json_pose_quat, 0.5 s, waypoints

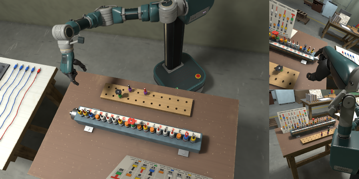R 143 -734 1037, 19 19 -96, 63 -77 -3, 46, tips 15 5 124, 15 88 125, 6 44 74, -10 40 66, -21 39 59. Base. Camera 808 -673 1874, -47 13 -87, 49 86 -13
{"arm": {"position": [0.143, -0.734, 1.037], "rotation": [0.058, -0.934, -0.332, -0.121], "gripper": 0.046, "thumb": [0.015, 0.005, 0.124], "index": [0.015, 0.088, 0.125], "middle": [0.006, 0.044, 0.074], "ring": [-0.010, 0.040, 0.066], "little": [-0.021, 0.039, 0.059]}, "base": [0.000, 0.000, 0.000]}

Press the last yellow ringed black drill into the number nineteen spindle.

{"done": true}
